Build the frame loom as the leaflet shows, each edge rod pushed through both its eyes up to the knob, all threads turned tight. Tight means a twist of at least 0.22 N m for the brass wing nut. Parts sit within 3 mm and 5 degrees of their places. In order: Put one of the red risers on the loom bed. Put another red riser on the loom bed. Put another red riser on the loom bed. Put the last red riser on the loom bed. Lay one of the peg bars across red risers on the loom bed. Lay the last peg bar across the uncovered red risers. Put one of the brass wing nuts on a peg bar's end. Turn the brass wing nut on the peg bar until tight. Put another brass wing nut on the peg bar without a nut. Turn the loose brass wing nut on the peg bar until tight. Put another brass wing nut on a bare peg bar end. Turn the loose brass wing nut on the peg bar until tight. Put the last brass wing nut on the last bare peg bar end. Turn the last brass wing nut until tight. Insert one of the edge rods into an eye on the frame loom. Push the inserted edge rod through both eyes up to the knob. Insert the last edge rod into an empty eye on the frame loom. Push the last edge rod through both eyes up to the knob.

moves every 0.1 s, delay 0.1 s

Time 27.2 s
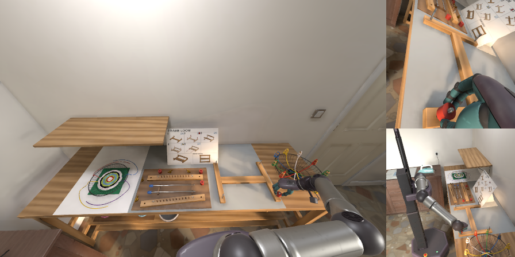C538 R637712349497600499413497549018t514530624i524565625m506563625r490543556l478542551e617622277

R499512499t500499500i500501500m500501500e500509503
R499507499t500497500i499503500m501503500
Rt500495500i499505500m500505500
Rt500492500i500508500m500510500r500500503l501499504
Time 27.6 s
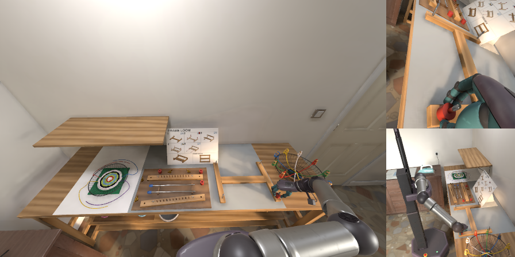C538 R637715349497600499413498549025t514527624i523568625m507566625r490543556l478542551e617624277

Ri500505500m500508500r500499504l500499503
Rm500504500r500498507l501498506
Rt501499500r500499504l500499503
R499489500r500500504
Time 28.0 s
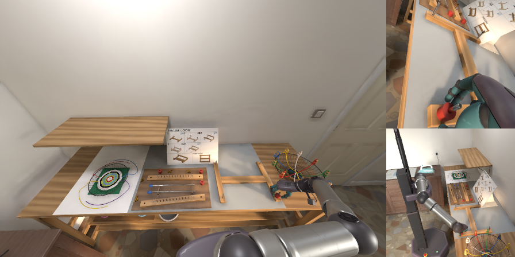C538 R637715349497600500413498549037t514521624i523573625m506573625r490541562l478539556e617624277

R499472499r500500502l500500502
R492455501500499500500r500500502
R479445503500498500500r500500502
R460451507500496500500t500496500i500503500m500504500l501500502
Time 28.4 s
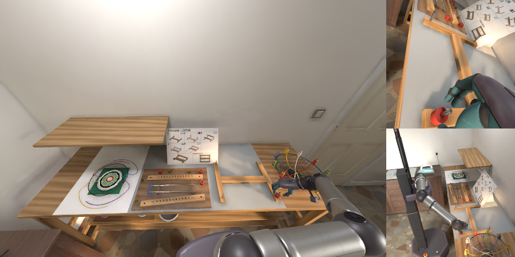C538 R635704349497600500412498548037t515521624i523573625m506573625r490541565l478539558e617615275

R440468511500494500500r500499501e496463490
R425486513500492500500r500499501e496473495
R417496515501491500500
R415499515501490500500
